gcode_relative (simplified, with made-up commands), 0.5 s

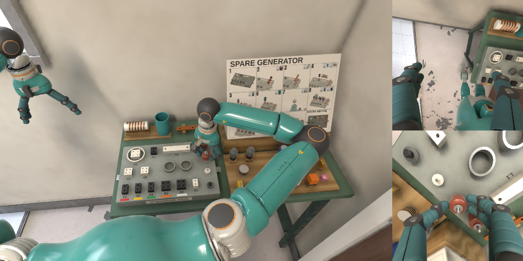R 420 -259 892, 0 1 -100, 69 72 1, 32, tips 0 -25 146, 12 24 147, -12 24 146. L 507 216 1110, 0 0 -100, 0 -100 0, 126, tips 0 75 145, 12 -74 147, -12 -74 147. Base. Camera -87 -134 1621, 65 -11 -75, -18 -98 -1

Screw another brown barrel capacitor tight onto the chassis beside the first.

T1 G91 G1 X-0.3 Y-0.2 Z1.7 A-0.4 B0.7 C-10.8 S8.3
T1 M100 (thumb) 0.0 16.9 -6.3
T1 M100 (index) 0.0 -13.4 -4.6
T1 M100 (middle) 0.0 -12.6 -3.5
